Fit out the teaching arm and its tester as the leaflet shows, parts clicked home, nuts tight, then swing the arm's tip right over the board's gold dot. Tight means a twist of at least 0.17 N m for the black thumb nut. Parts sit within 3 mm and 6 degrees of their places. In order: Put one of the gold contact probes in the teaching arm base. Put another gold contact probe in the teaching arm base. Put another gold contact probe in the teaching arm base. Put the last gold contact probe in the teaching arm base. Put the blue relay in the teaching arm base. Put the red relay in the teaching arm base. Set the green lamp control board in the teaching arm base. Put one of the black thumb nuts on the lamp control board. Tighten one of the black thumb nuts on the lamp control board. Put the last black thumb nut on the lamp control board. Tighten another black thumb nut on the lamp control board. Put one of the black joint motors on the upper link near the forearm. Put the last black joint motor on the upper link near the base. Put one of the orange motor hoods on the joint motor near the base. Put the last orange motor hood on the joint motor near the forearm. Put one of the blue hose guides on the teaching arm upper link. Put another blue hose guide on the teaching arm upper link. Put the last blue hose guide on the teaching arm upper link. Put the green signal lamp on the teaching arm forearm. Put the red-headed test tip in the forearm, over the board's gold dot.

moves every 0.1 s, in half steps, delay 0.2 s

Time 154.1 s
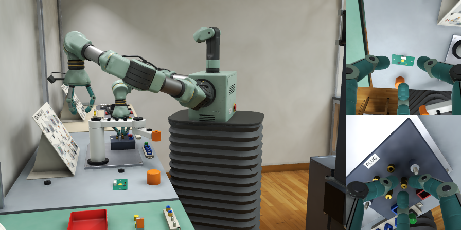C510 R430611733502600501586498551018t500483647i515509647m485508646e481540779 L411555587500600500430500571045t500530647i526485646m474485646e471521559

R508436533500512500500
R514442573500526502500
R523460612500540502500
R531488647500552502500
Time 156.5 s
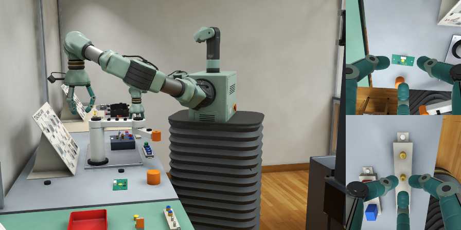C510 R443619803500600500594500467018t500483647i515508647m485508646e513547811 L411555587500600500430500571045t500530647i526485646m474485646e471521559

hold
R502512500
R502524500
R502534500
R502534500
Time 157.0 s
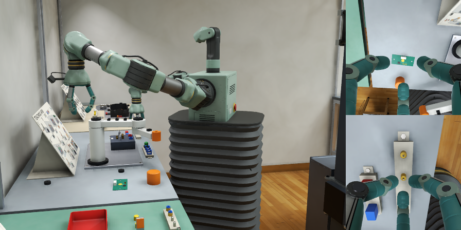C510 R443619803500600500594500467018t500483647i515508647m485508646e512547811 L411555587500600500430500571045t500530647i526485646m474485646e471521559

R502524500
hold
hold
Rt500504500i496498500m503498500
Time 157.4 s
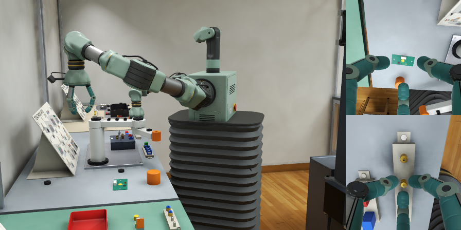C510 R443625803500600500594500467018t500483647i515508647m485508646e512550810 L411555587500600500430500571045t500530647i526485646m474485646e471521559

Rt500505500i495497500m504498500
Rt500505500i499500500m504498500
Rt500505500m504498500
Rt500505500m504498500
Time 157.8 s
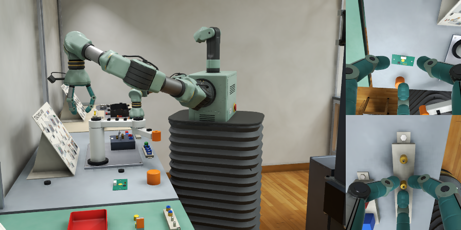C510 R443625803500600500594500467012t500486647i513507647m487507647e512550810 L411555587500600500430500571045t500530647i526485646m474485646e471521559

Rt500505500m505498500
Rt500502499i497498499m502499499
Rt500504497i493496497m506496496
Rt500505496i492495496m507495495
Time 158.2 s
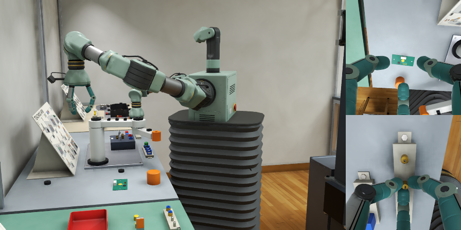C510 R443625803500600500594500467008t500491647i513508647m491506647e512550810 L411555587500600500430500571045t500530647i526485646m474485646e471521559

Ri494496497
Ri494497497m506496496
hold
hold
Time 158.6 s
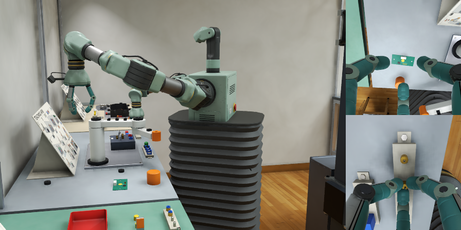C510 R443625803500600500594500467005t500491646i512507646m492505646e512550810 L411555587500600500430500571045t500530647i526485646m474485646e471521559

Rt500503499i497498499m503498499
Rt500500501i500499500m501500500
Rt500498500i501501500m499501500
Rt500497500i503501500m498501500
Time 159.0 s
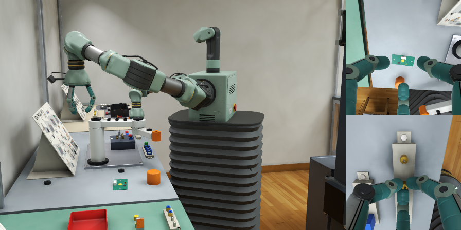C510 R443625803500600500594500467006t500491646i512507646m491505646e512550810 L411555587500600500430500571045t500530647i526485646m474485646e471521559

R502500502t500496499i503502499m497502499
Rt500493500i505503500m494503500
Rt500492500m495503500
Rt500493501i501501501
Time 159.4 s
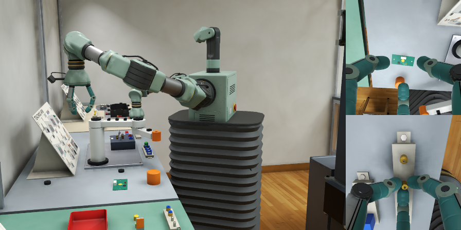C510 R443625803500600500594500467011t500488646i514508646m489506646e512550810 L411555587500600500430500571045t500530647i526485646m474485646e471521559

Rt500495501
Rt500499500
Rt500501500
Rt500502500i501501500
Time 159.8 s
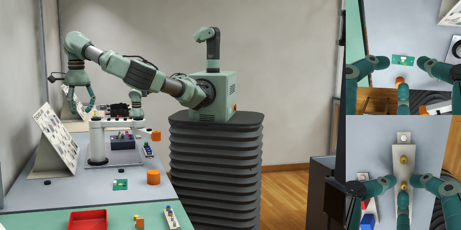C510 R443625803500600500594500467022t500479647i516509647m484509646e512550810 L411555587500600500430500571045t500530647i526485646m474485646e471521559

R502498500
R502496500t500501500
hold
R502498500
Rt500505500i496498500m504498500
hold
Rt500505500i496497500
Rt500500499i496497500m504498500
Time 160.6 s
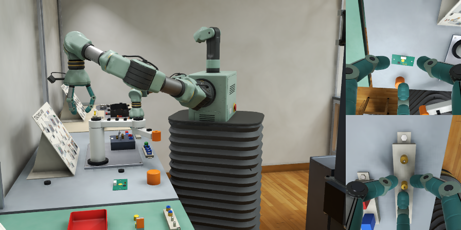C510 R443625803500600500594500467018t500483647i516509647m486508646e512550810 L411555587500600500430500571045t500530647i526485646m474485646e471521559

Rt500499499i496497500m504498500
Ri495498500m504498500
Ri498499500m502499500
Rt500504499i496498498m504498498
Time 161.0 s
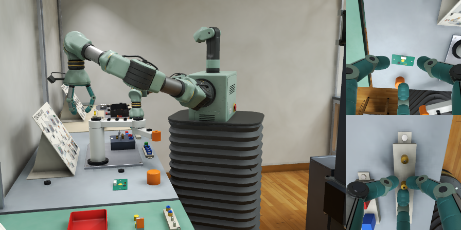C510 R443625803500600500594500467011t500484647i511506647m490506647e512550810 L411555587500600500430500571045t500530647i526485646m474485646e471521559

Rt500506498i493497496m507497496
hold
Rt500504498m507497496
Rt500503499
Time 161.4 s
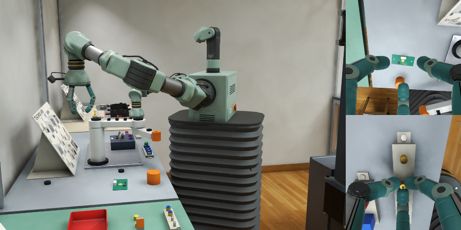C510 R443625803500600500594500467007t500487645i510505646m491504646e512550810 L411555587500600500430500571045t500530647i526485646m474485646e471521559

hold
hold
Rt500501499i496499498m503499498
Rt500500499i499500500m500499500
Rt500498500i501501500m499501500
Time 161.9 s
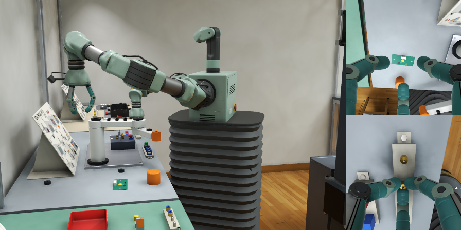C510 R443625803500600500594500467006t500488645i510505646m491504646e512550810 L411555587500600500430500571045t500530647i526485646m474485646e471521559

Rt500497500i503501500m498501500
Rt500496500i504502500m497502500
Rt500499500
Ri503502500m496503500
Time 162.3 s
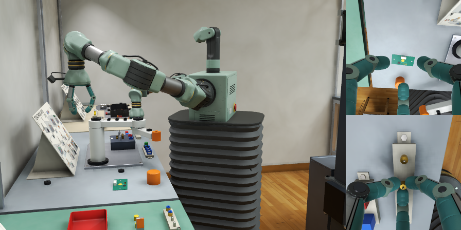C510 R443625803500600500594500467010t500486645i512505646m489505646e512550810 L411555587500600500430500571045t500530647i526485646m474485646e471521559

Rm497502500
hold
Rt500499500
hold
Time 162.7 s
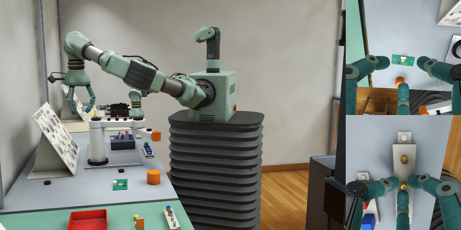C510 R443625803500600500594500467016t500485645i515507646m486507646e512550810 L411555587500600500430500571045t500530647i526485646m474485646e471521559

R504496501
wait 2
R502498500t500499501i500501500m500501500
Rt500502501i496499500m504499500
Rt500502501
Rt500503501
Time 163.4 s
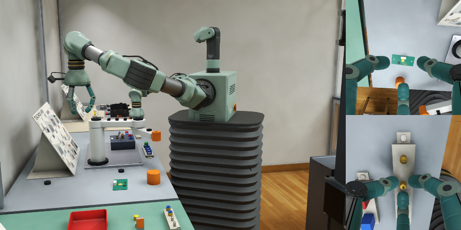C510 R443625803500600500594500467018t500483646i515508646m485508646e512550810 L411555587500600500430500571045t500530647i526485646m474485646e471521559

Rt500504500i496498500m504498500
Rt500504500i496498500m503498500
Rt500505500i496498500m504498500
Rt500501500i499499500m501499500
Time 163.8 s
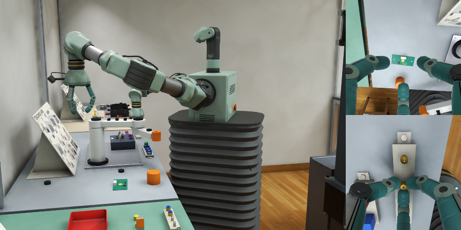C510 R443625803500600500594500467009t500488646i511506646m489506646e512550810 L411555587500600500430500571045t500530647i526485646m474485646e471521559

Rt500503498i495497497m505497497
Rt500505496i493496495m507496495
Rt500505497i493496496m506496496
hold
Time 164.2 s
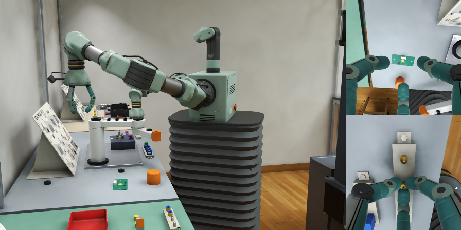C510 R443625803500600500594500467006t500489647i510505647m491506646e512550810 L411555587500600500430500571045t500530647i526485646m474485646e471521559

Ri494497497
hold
hold
R502488502
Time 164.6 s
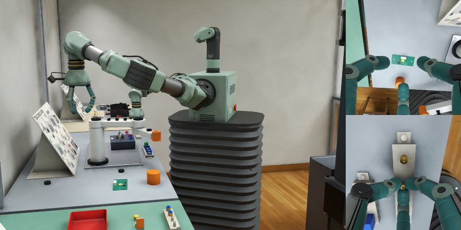C510 R443625803500600500594500467006t500489646i510505646m491505646e512550810 L411555587500600500430500571045t500530647i526485646m474485646e471521559

R502478502
R502464500
R502454498
R499452482500494500500
R494454463500486500500
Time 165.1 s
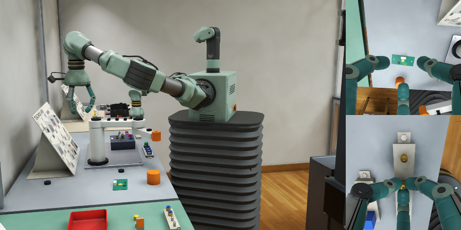C510 R443623803500600500594500467006t500489646i510505646m491505646e512549810 L411555587500600500430500571045t500530647i526485646m474485646e471521559

R485452425500470500500
R478446392500458500500
R470442361500448500500
R468442347500442500500
